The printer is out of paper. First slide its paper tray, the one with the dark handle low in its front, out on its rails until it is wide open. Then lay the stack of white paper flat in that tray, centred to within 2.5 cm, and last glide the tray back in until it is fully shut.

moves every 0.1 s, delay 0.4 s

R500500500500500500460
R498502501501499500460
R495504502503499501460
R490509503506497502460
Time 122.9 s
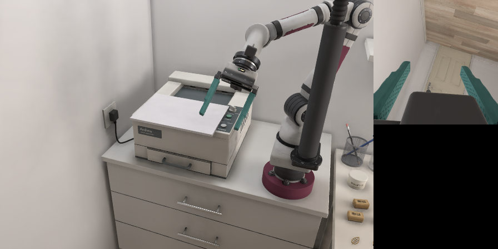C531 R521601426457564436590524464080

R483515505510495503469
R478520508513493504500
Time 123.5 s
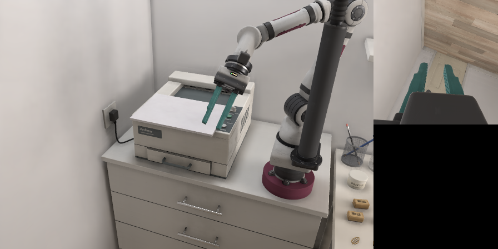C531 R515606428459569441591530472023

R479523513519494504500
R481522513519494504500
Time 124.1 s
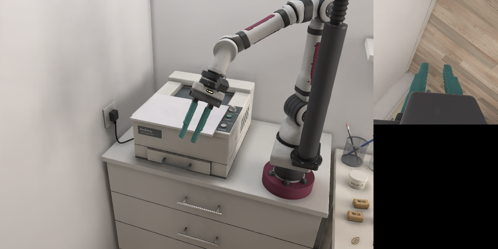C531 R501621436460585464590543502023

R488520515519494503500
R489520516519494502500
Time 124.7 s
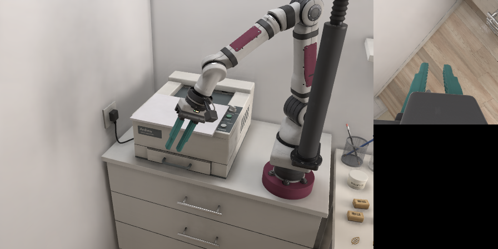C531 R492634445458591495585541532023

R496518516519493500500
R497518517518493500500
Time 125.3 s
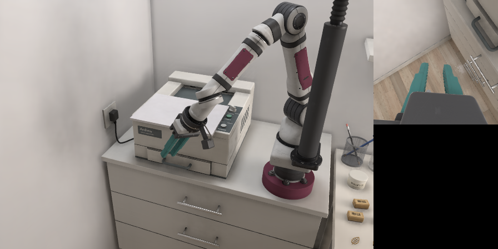C531 R487647456455586525578524557023

R502518517517490498500
R503518518516490497500
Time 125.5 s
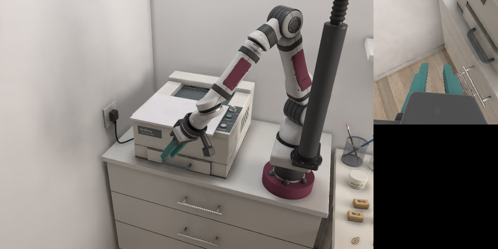C531 R487652460454581536574513566023

R505518518516490496500
R507517518516490495500
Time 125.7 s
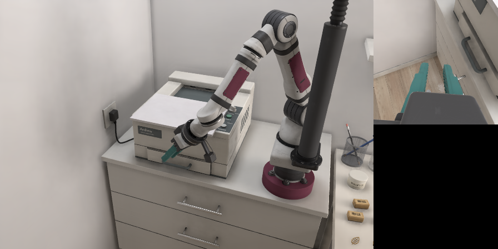C531 R487655463453578542571505571023

R507517518516489495500
R508518518515488495500
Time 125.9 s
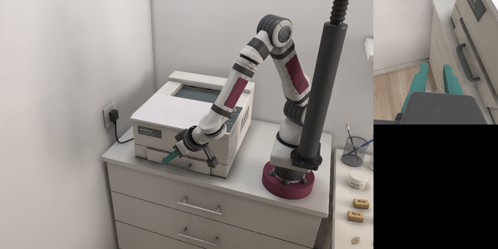C531 R488658467451573547565495576023

R510518517514488494500
R510517516513489494500
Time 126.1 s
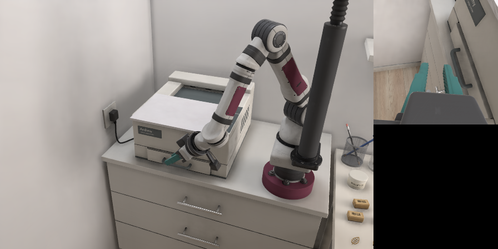C531 R489662471449569552559484579023

R509515515512490495500
R507512512509492496500
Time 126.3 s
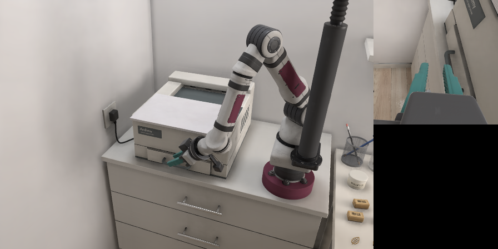C531 R490666474447565555551472581023

R505507508506495497500
R503504504503498498500
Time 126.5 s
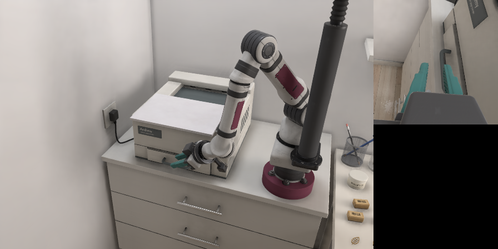C531 R493670478445562557542462582023

hold
hold
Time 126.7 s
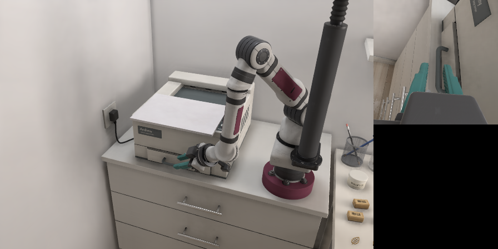C531 R494673481443559558535454582023

R499500500
R498502502498500500500
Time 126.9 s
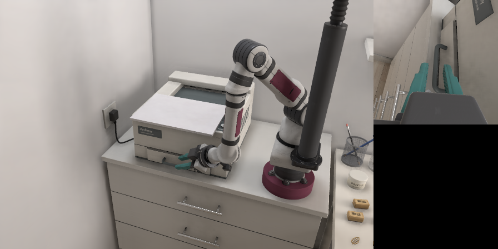C531 R495674482442558558532450581023

R497506505497500501500
R495511509494500503500
R493516512492500503500
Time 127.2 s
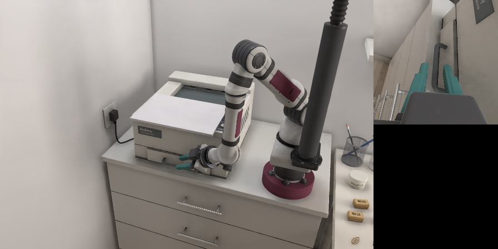C531 R495674482443558558531450581023

R494517512491500503500
R495515510492500503500
